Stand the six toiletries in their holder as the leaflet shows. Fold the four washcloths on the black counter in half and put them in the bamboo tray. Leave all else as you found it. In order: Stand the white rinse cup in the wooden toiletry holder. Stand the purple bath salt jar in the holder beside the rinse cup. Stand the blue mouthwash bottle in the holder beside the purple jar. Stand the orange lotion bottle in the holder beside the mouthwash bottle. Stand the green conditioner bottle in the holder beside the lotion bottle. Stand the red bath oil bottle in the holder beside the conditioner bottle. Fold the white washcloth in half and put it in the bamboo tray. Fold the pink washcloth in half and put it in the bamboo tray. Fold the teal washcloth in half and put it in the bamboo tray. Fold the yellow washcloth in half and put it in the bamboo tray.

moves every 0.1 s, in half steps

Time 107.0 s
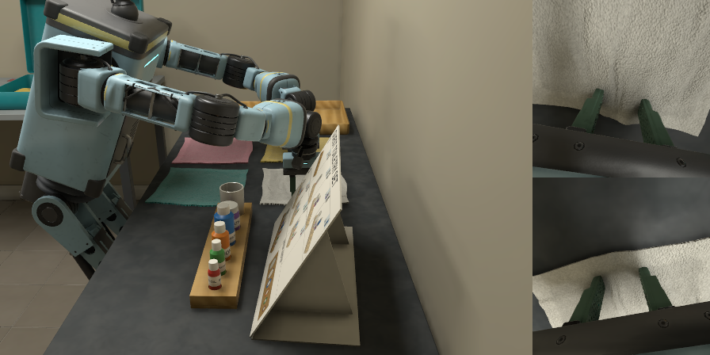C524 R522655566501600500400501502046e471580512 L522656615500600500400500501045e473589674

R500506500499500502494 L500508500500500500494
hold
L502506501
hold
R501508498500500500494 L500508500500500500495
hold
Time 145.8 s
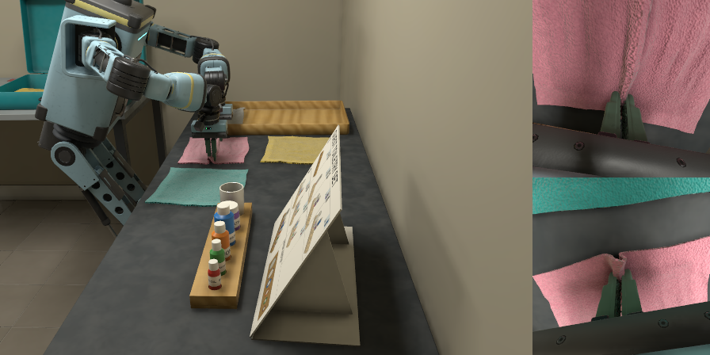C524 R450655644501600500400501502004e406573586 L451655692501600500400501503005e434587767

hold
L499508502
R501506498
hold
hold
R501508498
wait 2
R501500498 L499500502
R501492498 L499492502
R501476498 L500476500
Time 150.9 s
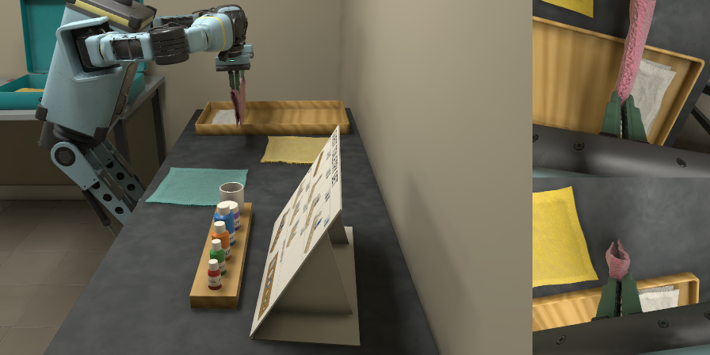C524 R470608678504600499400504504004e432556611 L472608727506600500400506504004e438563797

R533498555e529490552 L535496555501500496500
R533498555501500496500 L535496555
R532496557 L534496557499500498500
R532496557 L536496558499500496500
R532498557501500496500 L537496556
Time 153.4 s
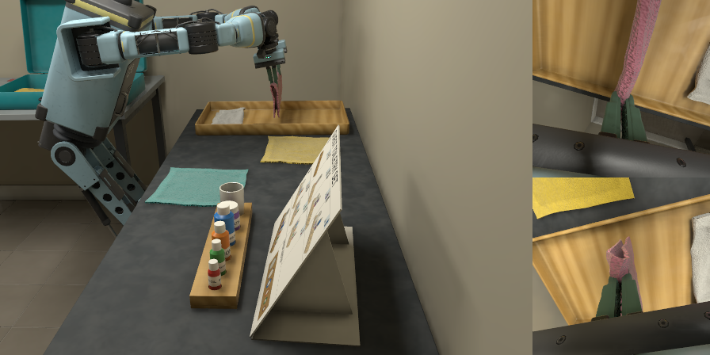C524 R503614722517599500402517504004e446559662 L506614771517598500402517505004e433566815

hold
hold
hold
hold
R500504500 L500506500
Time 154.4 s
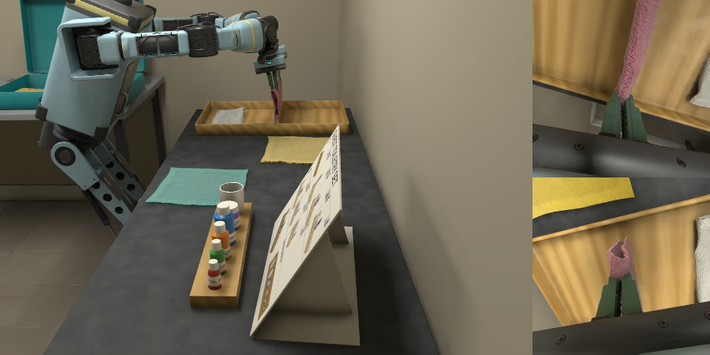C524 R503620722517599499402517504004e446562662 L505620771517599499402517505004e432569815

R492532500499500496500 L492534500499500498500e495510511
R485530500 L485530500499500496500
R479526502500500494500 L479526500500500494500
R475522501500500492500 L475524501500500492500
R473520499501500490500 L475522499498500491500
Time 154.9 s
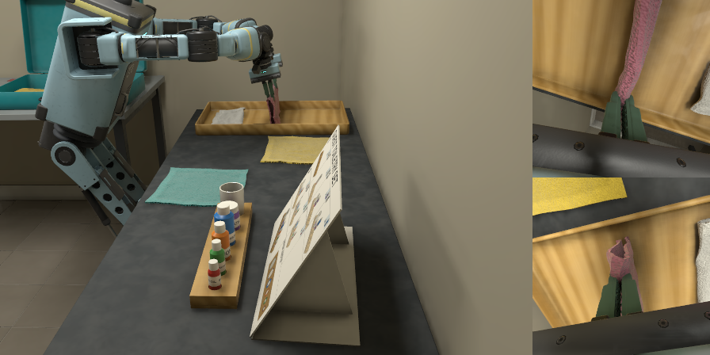C524 R499628722521598499402521504004e446565658 L501628771522598499402522505004e429573821

R475522499501500490500 L475522499498500491500
R477522502499500489500 L475522501499500489500
R477522502499500489500 L475522501499500487500
R475522501499502489500 L475524501499500489500
R475524499499502489500 L475524499499500489500
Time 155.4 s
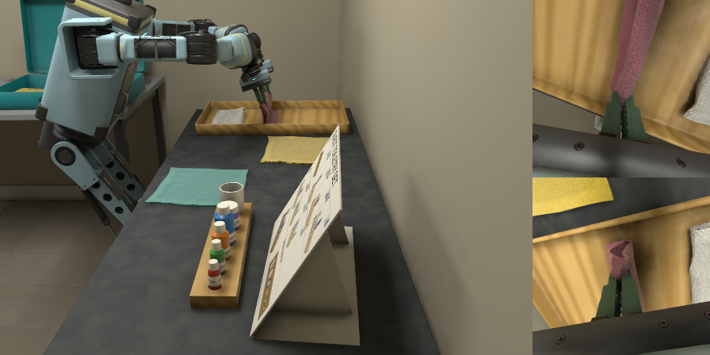C524 R492633723531595498405531505004e446566654 L494634771531595498405531504004e424577828

R477524500499500489500 L475522499499500487500
R477524500501500488500 L475524499499500487500
R477524502499500487500 L477524502499500489500
R479524500499500487500 L477524500499500489500
R479524500499500489500 L479524502501500490500
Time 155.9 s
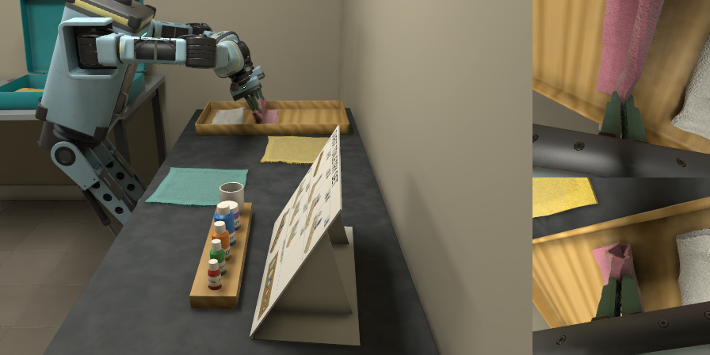C524 R486640723541591498409541504004e446569652 L488641772541591497409541504004e419581834

R477524500501500490500 L477526500501500490500
R477524500501500490500 L477526500499500489500e486510515
R479524500498500491500e500508506 L477526500499500489500
R479524500498500493500e500506508 L479524502500500492500
R479520502500500494500 L479522502
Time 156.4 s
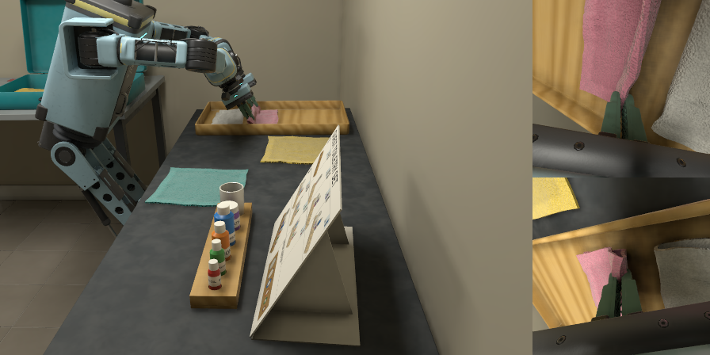C524 R480647723548587497413548504004e446572653 L482648772549587497413549504004e415585838

R483518502 L484516500499500498500
R490512499 L490510499499500498500
L496504501501500498500
hold
R500500500501500498500
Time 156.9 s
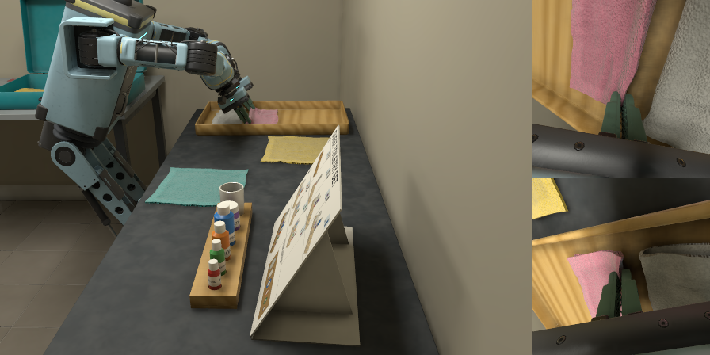C524 R477649723549587498413550504004e446573653 L479650772550587497414550504004e413586839

hold
hold
R500498500500500500510 L500498500500500500510
R499496502500500500514 L498496499500500500514
R498494501 L498496499
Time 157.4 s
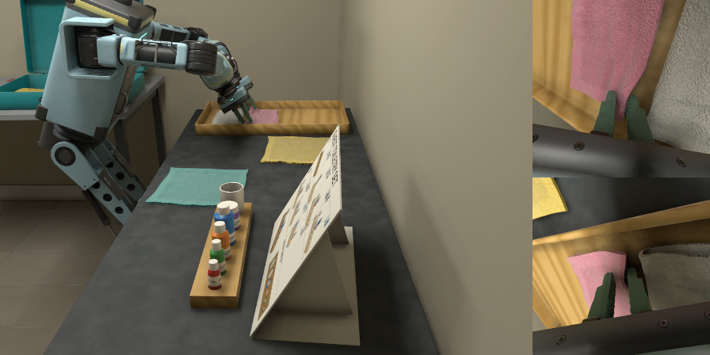C524 R477649723550587498413550504018e446573653 L479650772550587497413550504018e413586839

R496494501500500500506 L498496501500500500506
R496494499 L498494501
R498496499 L496494499
R498496499 L496496499
R498496499 L498496501
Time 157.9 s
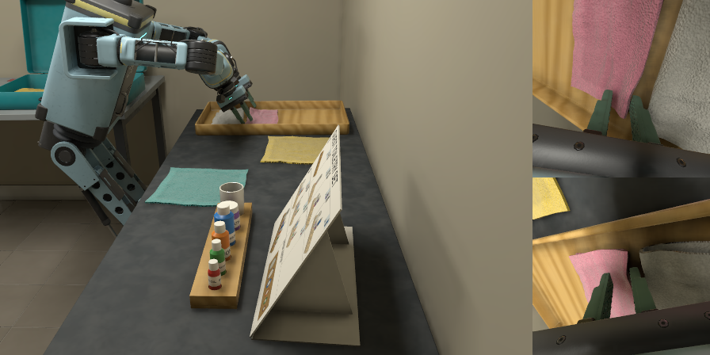C524 R476648723550587498413550504024e446572653 L478649772550587497413550504024e413585839

R498498499
R498500499500500500503
hold
R500500500
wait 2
R496494501 L496494499
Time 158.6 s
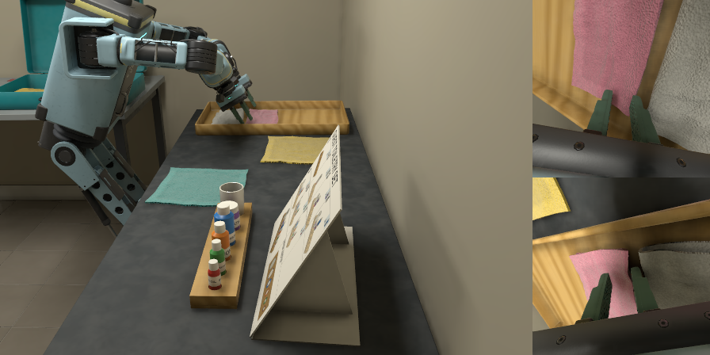C524 R476647723550587498413550504027e446572653 L478648772550587497413550504024e413585839

R491484502 L490484499500500500503
R485472500 L483472502
R479462500 L477462502
R477456500499500502500 L477456502
R479456500498500506504 L481456501501500504504
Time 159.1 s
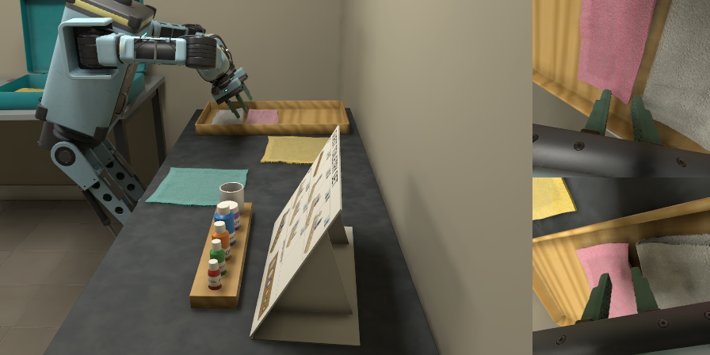C524 R471639724549587498413550504027e446568652 L474640772550587497414550504027e411582842

R494456500498500514500 L494458500502500515500
R506458500500500523507 L506458502502500523503
R517458498500500529500 L516458500503500528500
R519458499502500532503 L519460499502500532504
R518458501502500532500 L521458500501500534500
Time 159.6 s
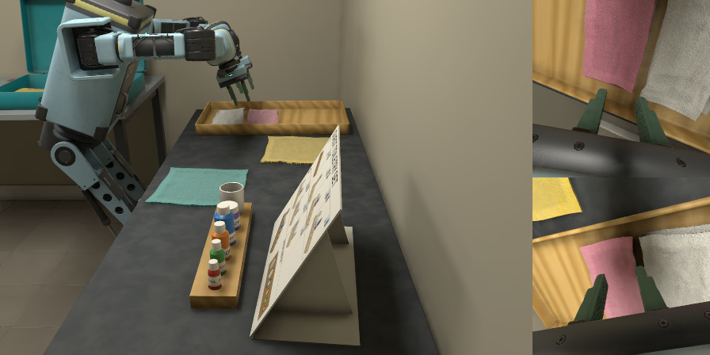C524 R473627723530595498405530504038e446562650 L475628772530595499405530504038e417574838

R518458501502500532503 L521458500501500534503
R518458501502500532500 L519456499502500532500
R518462501500500529500 L516460500503500528500
R512470501500500523500 L515470500502500521500e523476469
R506480500500500515500 L508482500500500515500
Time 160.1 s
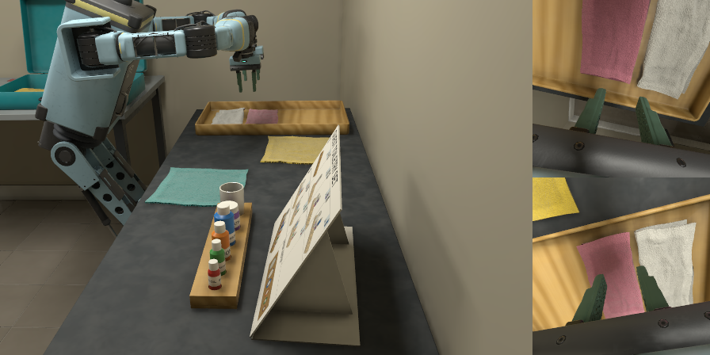C524 R478617724503600499400503504041e446560653 L480618772503600500400503504041e425568829

R502492501500500506500
L500498500
R500500500
hold
hold
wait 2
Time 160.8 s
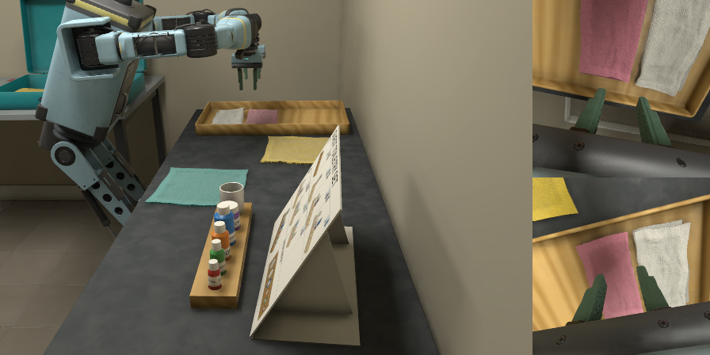C524 R478616723500600500400500504041e446560654 L480617772500600500400500504041e426567828

B500497499
B500492498
B501487497
B501484496
B501481495
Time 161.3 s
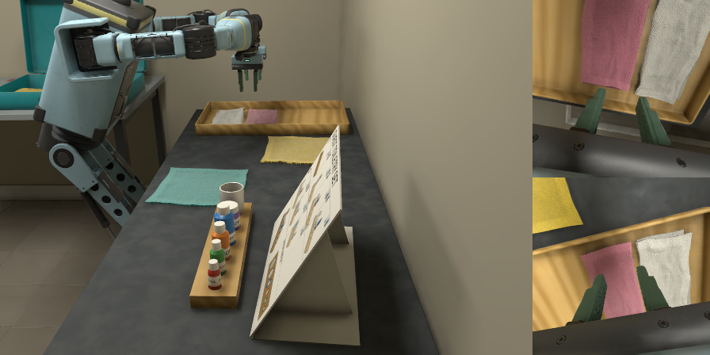C524 R479616716500600500400500506041e446560648 L481617765500600500400501505041e427567822

B501477495
B501474494
B501471493
B501468492
B501466492
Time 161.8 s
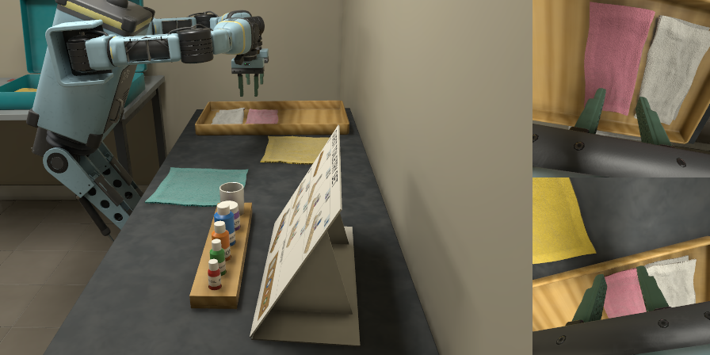C524 R480616697500600499400500508041e446560631 L484617746500600500400501508041e431567805

B501465492
B501463491
B501462491
B501462491
B501462491
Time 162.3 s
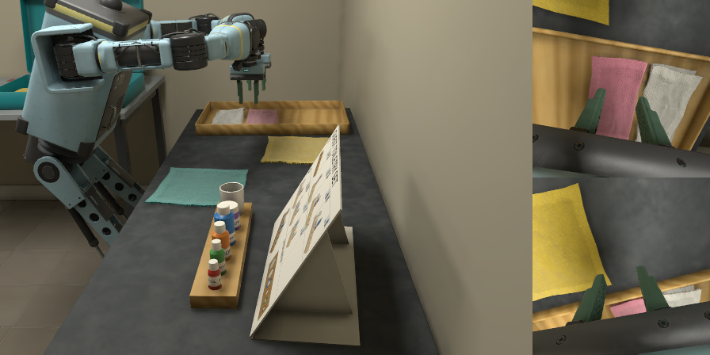C524 R481616672500600500401500511041e444560608 L486617721500600500401500511041e435567782

B501462491
B501463491
B501465491
B501466492
B502468493
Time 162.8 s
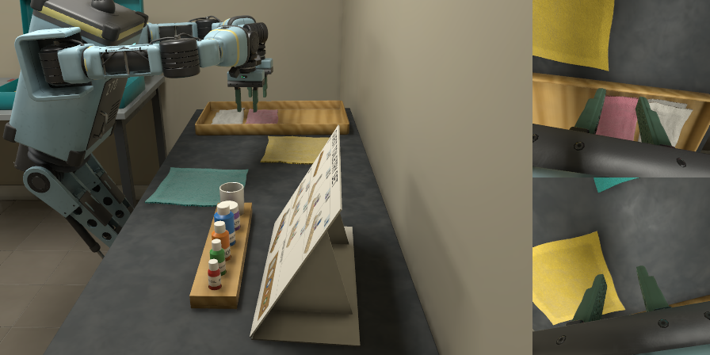C524 R480616649500600500401500515041e442560585 L487617697500600500401501515041e439567759

B501471493
L502500501 B501474493
B501477494
B501481496
B500484496
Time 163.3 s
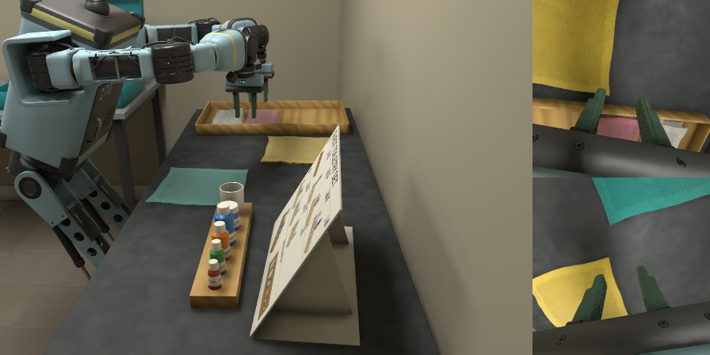C524 R480616633500600500401500517041e440560569 L488617681500600500401500517041e441567744

B500488497
B500492498
B501496499
hold
hold
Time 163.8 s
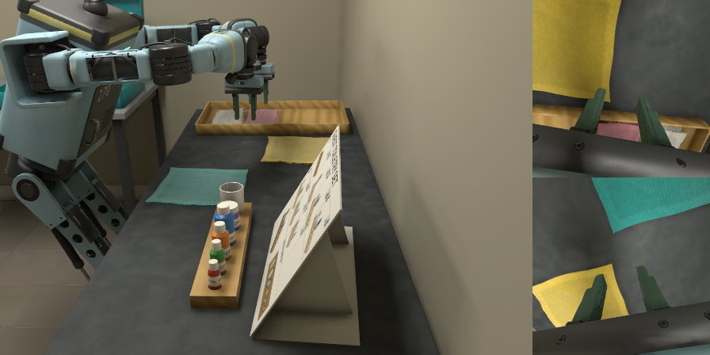C524 R480616629500600500402500517041e440560564 L489617677500600500402500517041e442567739

hold
hold
hold
hold
R501500498 L499500498
R494502490 L492502490
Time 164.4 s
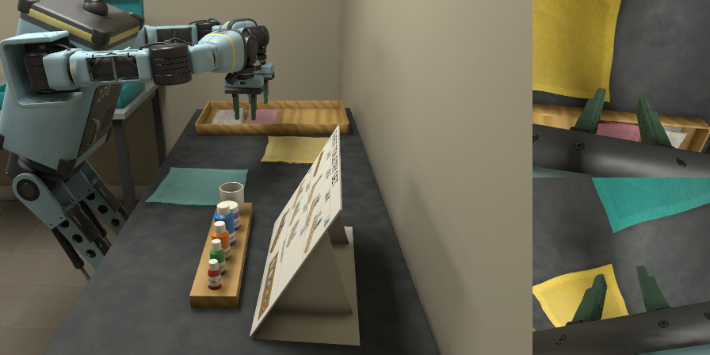C524 R480616629500600499402500517041e440560564 L488617677500600500401501517041e442567739

R485506477 L485504477
R473510455 L474510458
R465514439500498500500 L463512440500498500500
R459516429 L455514430
R456516426 L451516429
